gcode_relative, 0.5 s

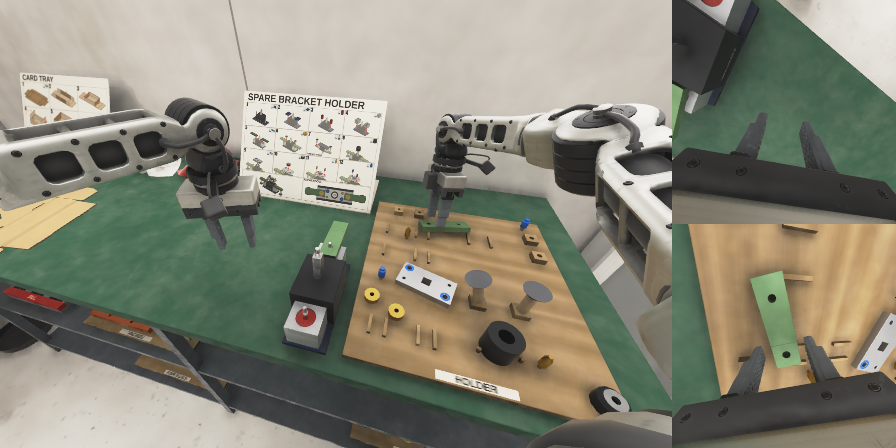R 511 -439 852, -21 10 -97, -92 31 23, 52. L 505 24 928, 0 0 -100, 25 97 0, 44. Base. Head -20 40. Camera 120 -29 1257, 72 -26 -65, -34 -94 0

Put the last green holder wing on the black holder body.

T1 G91 G1 X-3.2 Y1.5 Z-15.8
